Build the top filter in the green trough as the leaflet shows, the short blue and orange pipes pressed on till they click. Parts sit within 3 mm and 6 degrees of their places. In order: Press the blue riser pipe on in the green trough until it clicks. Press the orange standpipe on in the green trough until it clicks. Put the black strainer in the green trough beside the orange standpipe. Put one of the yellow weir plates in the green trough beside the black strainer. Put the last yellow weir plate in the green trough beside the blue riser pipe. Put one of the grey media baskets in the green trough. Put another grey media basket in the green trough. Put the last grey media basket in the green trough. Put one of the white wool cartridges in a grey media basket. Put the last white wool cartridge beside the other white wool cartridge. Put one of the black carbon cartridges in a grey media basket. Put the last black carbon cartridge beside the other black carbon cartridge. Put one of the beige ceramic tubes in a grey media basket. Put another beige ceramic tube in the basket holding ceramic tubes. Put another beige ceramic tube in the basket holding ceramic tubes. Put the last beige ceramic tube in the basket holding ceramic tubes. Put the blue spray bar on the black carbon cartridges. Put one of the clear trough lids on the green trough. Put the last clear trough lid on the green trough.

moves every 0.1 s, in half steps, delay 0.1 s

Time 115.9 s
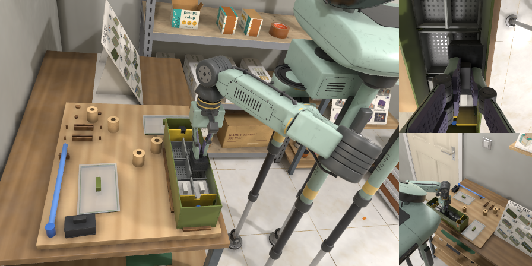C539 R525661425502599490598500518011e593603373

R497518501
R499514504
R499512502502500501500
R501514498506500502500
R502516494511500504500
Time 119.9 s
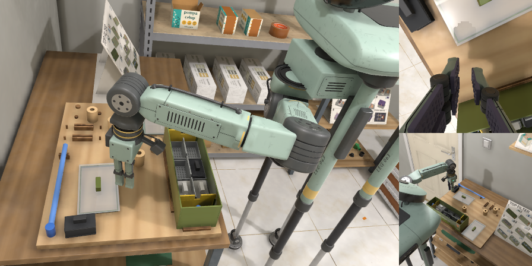C539 R477657388501600500518499598015e566603376

R450516461497464501500e456508511
R447516462497462501500e454510513
R444516459499464502500e449514515
R441520456499470502500e439520518
R446518459499478502500e441520519
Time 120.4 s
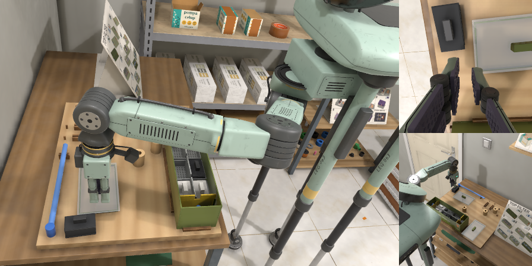C539 R463661377500600500483500599015e554605379

R459514470
R475508481497496501500
hold
R498500499
hold
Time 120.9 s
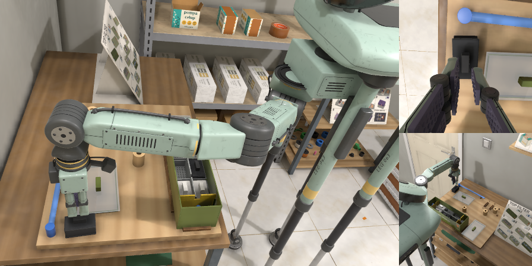C539 R454665370500600500473500596015e543609383

hold
hold
R500516500500502500511
R500534500
R500544500
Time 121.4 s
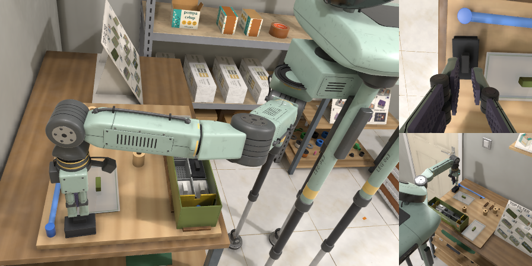C539 R454665370500600500473500596016e544610383

R500542500
R500534500
R500526500e501506498
R500514500
hold
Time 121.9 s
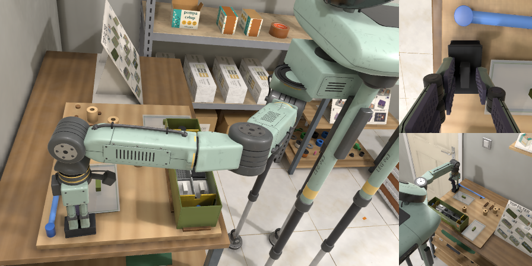C539 R454676370500600500474500597026e544614381

hold
R500502500502500501490
R500502500502500501490
R500502500500500500475
hold
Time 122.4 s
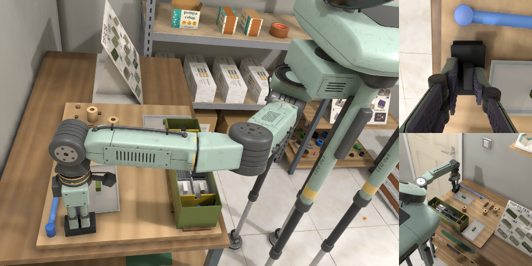C539 R454676370500600500474500597015e544614381

hold
hold
hold
hold
R502488501500502500500
R505464504500504500500
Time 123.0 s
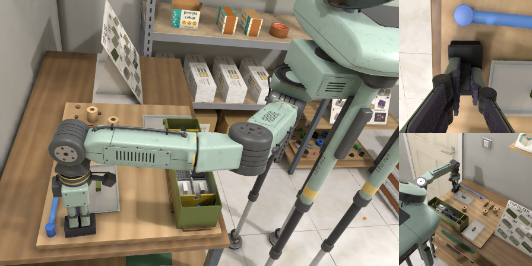C539 R454676370500600500474500597011e544614381

R517446514500512500500
R531442529501524498500
R539452536501532498500e534466492
R541462536501536496500e533468494
R539472536501538496500
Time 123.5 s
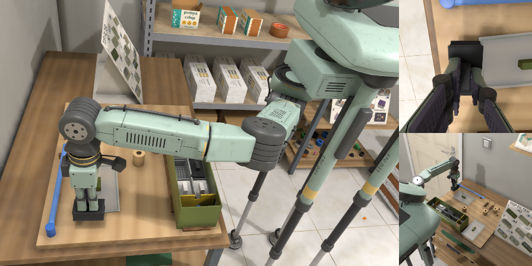C539 R460664375500600500490500599011e550608380

R538476538501538496500
R541480536501538496500
R541480536501536498500
R542482539499536497500e533486494
R542484539499536496500e530482497
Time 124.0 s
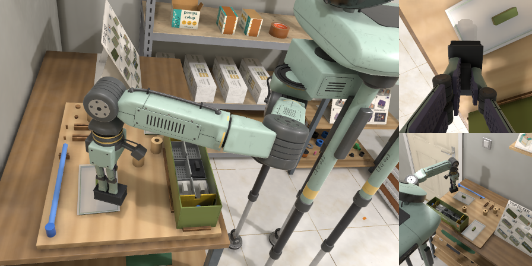C539 R471658385502600499525500597011e559604378

R542484539501538496500e528486497
R543484537501538496500
R541486536499536497500
R540486538499536497500
R540486538499536496500
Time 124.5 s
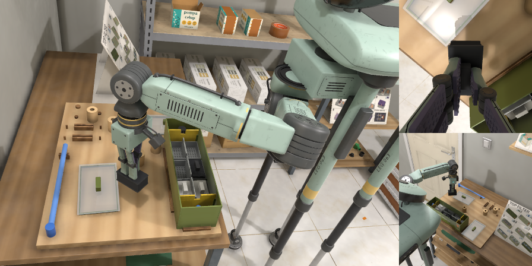C539 R482653395504600497556501583011e568600376

R542484539499536496500e525490500
R541484536499536497500e525490500
R541484536499536497500e524494497
R540486538499536497500e522498497
R542488539499538497500e520500498
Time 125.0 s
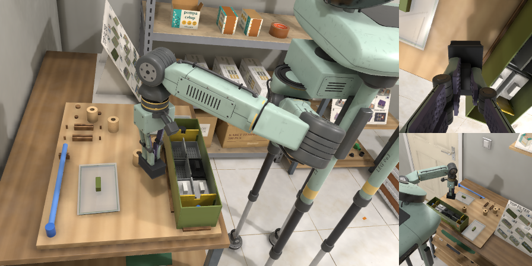C539 R494649406504600493581501559011e574599376

R542488539499536497500e520500498
R542488539499536497500e520502496
R543490541499534497500e518502497
R550494546501530498500e520502498
R546500540501522498500e518502497
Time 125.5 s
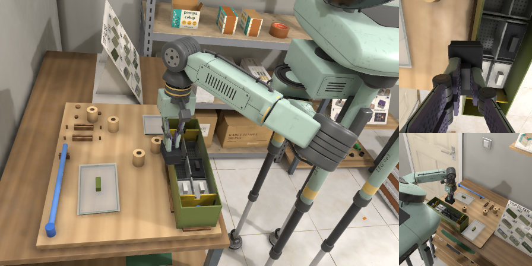C539 R505646416502600490596500528011e580599375

R533510529
R516516516501502498500
R504514506
R502510501500500500500
R500508500
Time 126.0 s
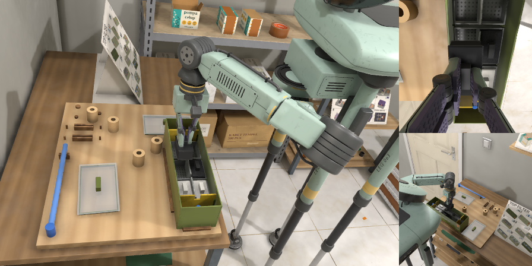C539 R513648423502599490598499518011e582600375

hold
hold
R500500500
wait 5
R502500501
hold
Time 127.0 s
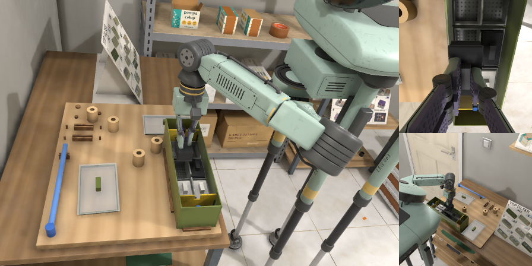C539 R513650423502599490598500518011e582600374

hold
hold
R500522500
R501546498
R501560498e502520492
R501558498
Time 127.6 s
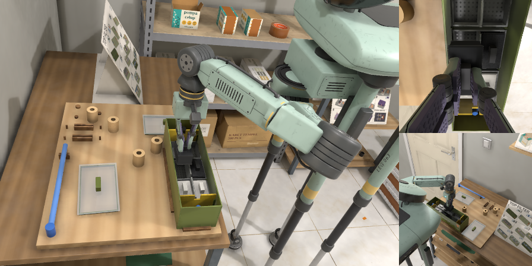C539 R513654423502599490598500518011e582603373

R502546501
R504530501
R503518503
R501514503
R499514502502500501500
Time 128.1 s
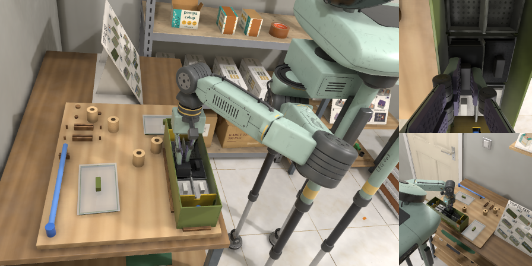C539 R514665423502599490598500518011e582607372

R498514499504500501500
R500516494512500502500
R501518492518500504500
R501522492514500502500
R501520496e511510497
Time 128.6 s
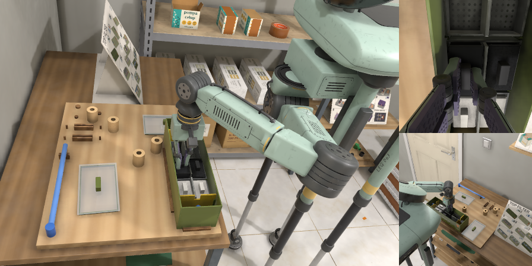C539 R514670422501600498598500518011e586614370

R500514500
hold
hold
R500500500500500500510
R500500500500500500504
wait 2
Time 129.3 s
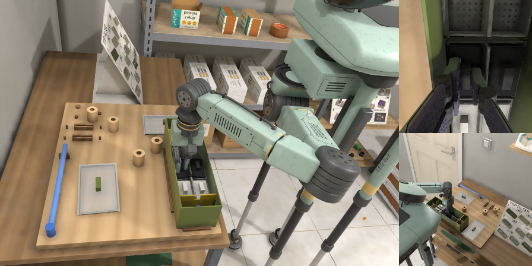C539 R514673422500600500598500518011e587615370

hold
hold
R500498500
R500478500
R500454500
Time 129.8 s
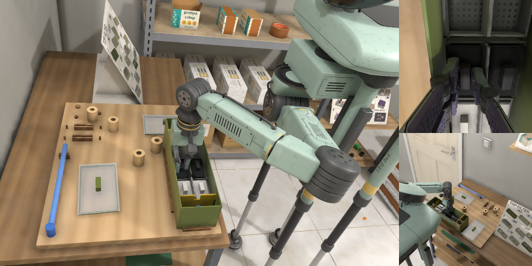C539 R514672422500600500598500518015e587615370

R500430500
R493418502500496500500e494458511
R472434510500484500500e472452514
R446460518500472500500e446454516
R432494522500468500500e432468516
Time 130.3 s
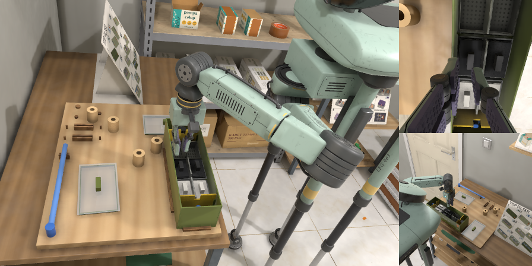C539 R510655423500600500597500526015e585606372

R427518525500464500500e428480515
R429532524500464500500e430490515
R430536522499464502500e427514510
R434536521501468503500e429534506
R443532520501474503500e441528508
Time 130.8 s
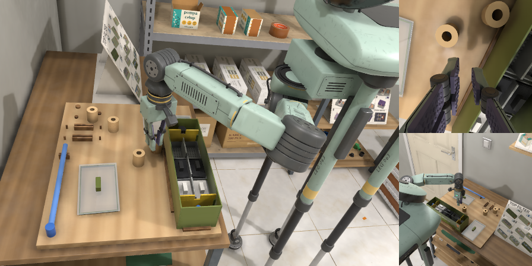C539 R491660429500600500583500555015e565603376

R455526517499482502500
R469518511499490502500
R484508505
hold
hold
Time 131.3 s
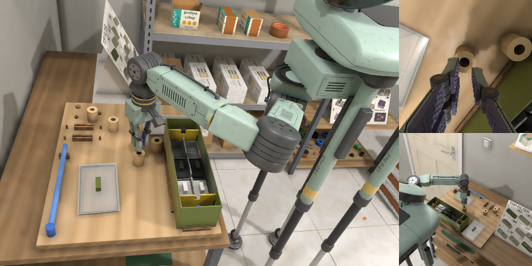C539 R482665433500600500576500565015e554607378

hold
R500510500500500500535
R500518500
R500522500
R500520500
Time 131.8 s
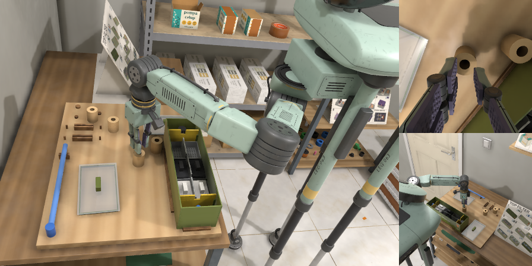C539 R482668433500600500576500565024e554608378

R500522500
R500524500
R500526500e498506499
R500524500
R500514500
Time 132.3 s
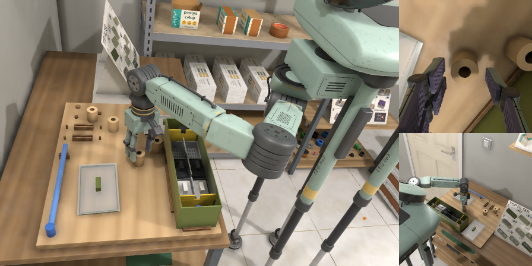C539 R482674433500600500576500565050e554611378

R500506500
hold
hold
R500500500500500500460
R500500500500500500460
R500500500500500500460
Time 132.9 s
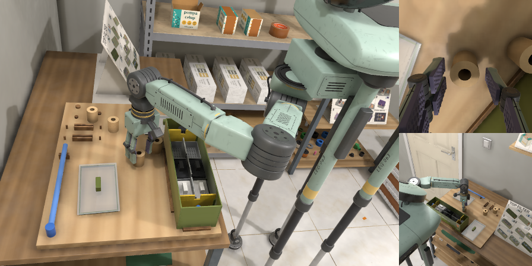C539 R482675433500600500576500565050e554611377

R500498500500500500460
R500498500500500500463
hold
R500496500
R502474501500496500500
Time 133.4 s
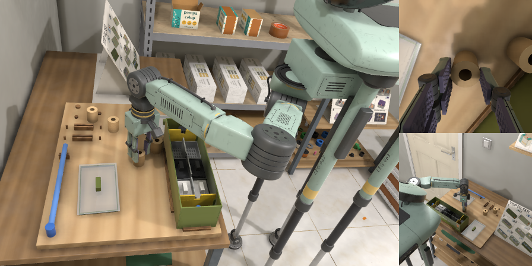C539 R482675433500600500576500565034e554611377

R506448502500490500500
R513434504500480500500e515460507
R523432507500468500500e520452509
R532438512501462498500e522466505
R537444514501460498500e518490497
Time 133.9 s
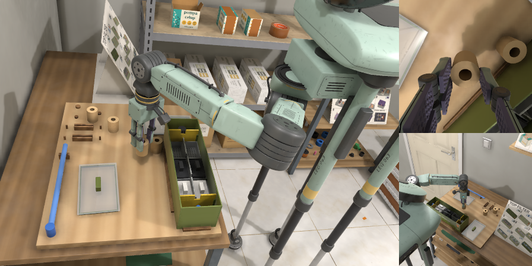C539 R485662433499600500566500575034e557604379

R544452514501462498500e522490497
R549458518501462498500
R555462520500460500500e534476500
R557466520500462500500e525498493
R557470520501462498500e527496496
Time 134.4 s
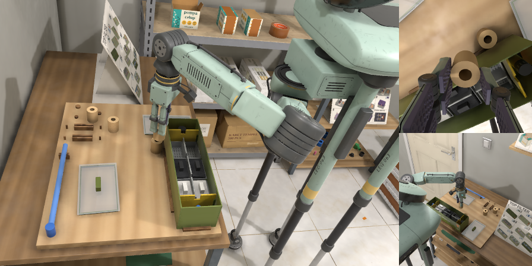C539 R497649438499600500534501594034e565598378

R557474520501462498500e535480501
R560478521501462498500e535482501
R562482522501462498500e527500494
R562498522503464499500e527506494
R558514521503468499500
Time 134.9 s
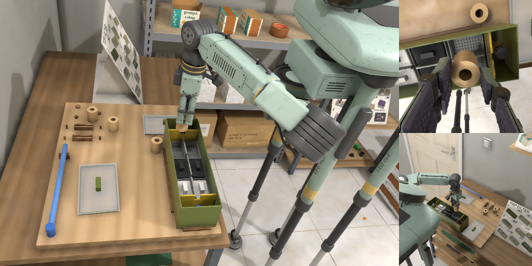C539 R513642443499600499499501600034e573596377

R539524515501480498500
R518530508501490498500
R504526501
R500518500
R500510500
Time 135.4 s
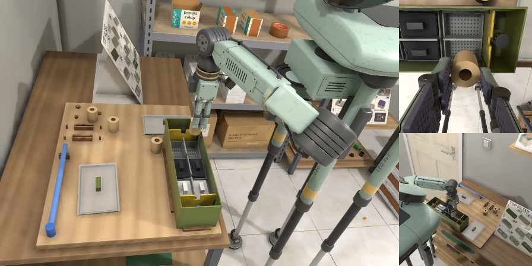C539 R522648447500600500482500598034e578597376

R500506500
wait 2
R500500500
hold
R500504500
R500522500
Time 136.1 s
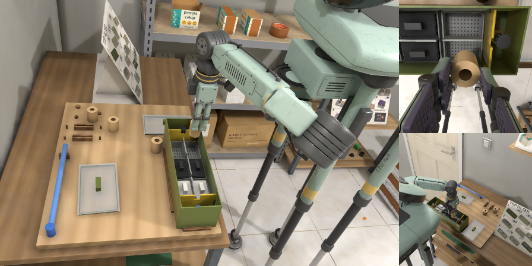C539 R522650447500600500482500598034e578597376

R499544502
R499560502e496516494
R500566500e496516494
R502564501e496518492
R503556503
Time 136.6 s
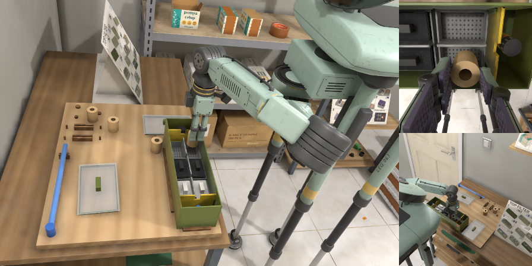C539 R522662447500600500482500598034e576601375

R501542503
R500528500
R498514499
R500504500
hold
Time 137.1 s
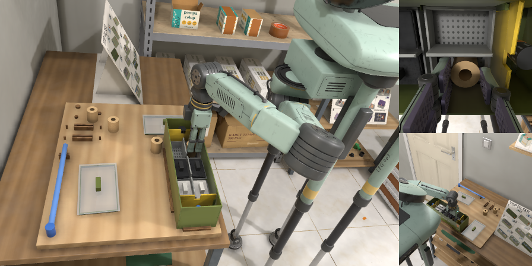C539 R522672447500600500482500598034e575604374

hold
R500500500500500500510
R500500500500500500505
hold
hold
R500488500
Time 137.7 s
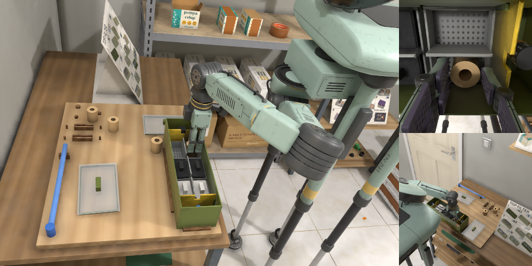C539 R522672447500600500482500598039e575604374

R500468500
R498446499
R498426499500502500500e510472509
R485418501500506500500e498468512
R463426505500510500500
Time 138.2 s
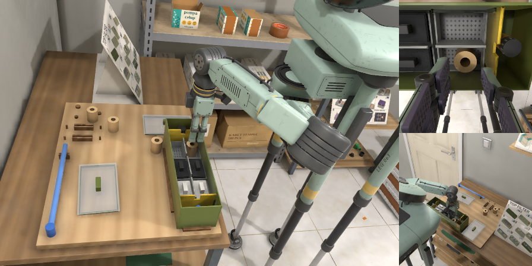C539 R522659447499600500483500599039e576601375

R439454506501514498500e436504511
R418492507501514498500e410532507
R413524510500514500500
R419534510499512502500
R439528508499508502500
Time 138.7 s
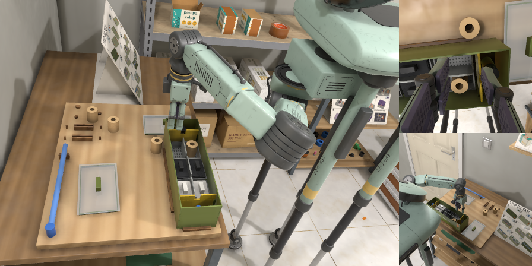C539 R503654449501600500495500600039e560602378

R456520505
R474512502499502502500
hold
R498502499
hold
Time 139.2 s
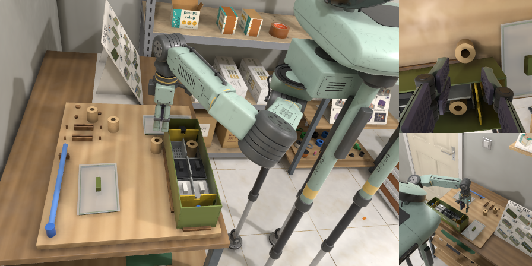C539 R495658450500600500498500600039e552605380

hold
R500522500500500500506
R500544500
R498560499e497522495
R498564499e497522495
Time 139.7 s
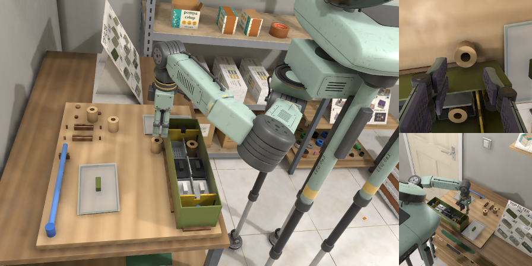C539 R495664450500600500498500600045e551608379

R500554500
R500536500
R500516500
hold
hold
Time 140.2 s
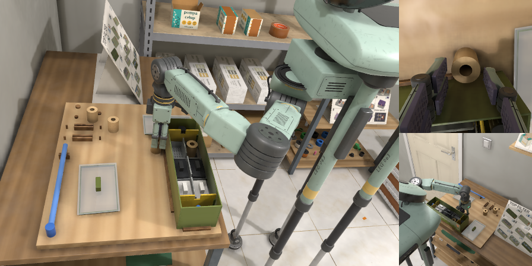C539 R495674450500600500498500600045e551612378

R500500500500500500460
R500500500500500500460
R500500500500500500460
R500500500500500500460
hold
hold
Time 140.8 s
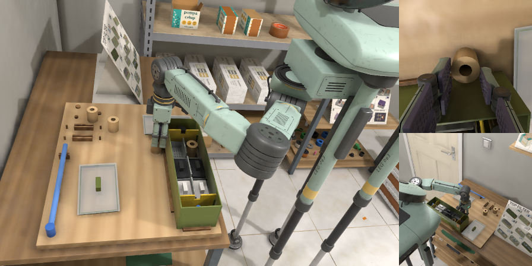C539 R495674450500600500498500600035e551612378

R500496500
R500476500
R500452500
R500428500e506464508
R500410500e509454511
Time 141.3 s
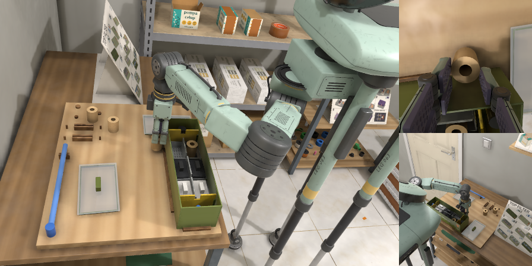C539 R495669450500600500498500600035e551610379

R505400497e511454512
R514402494e518460508
R538424485
R563444474
R581478465
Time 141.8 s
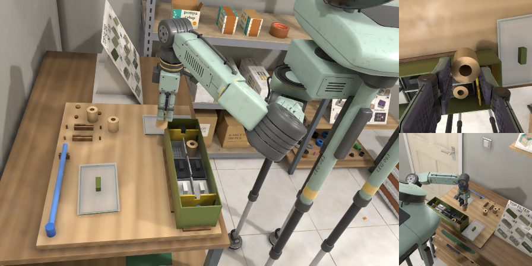C539 R499645448499600500498500600035e556600380

R588508463
R583522464e585530471
R573522469e578526479
R555518478
R537514484
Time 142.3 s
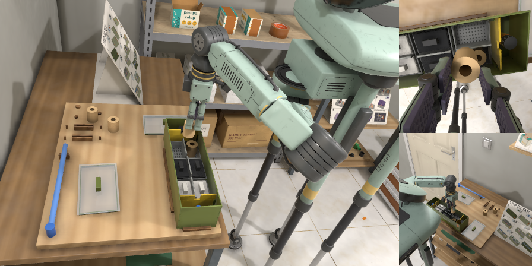C539 R520645439499600500498500600034e578605373

R517512493
R505512497
R500510500
R500506500
hold
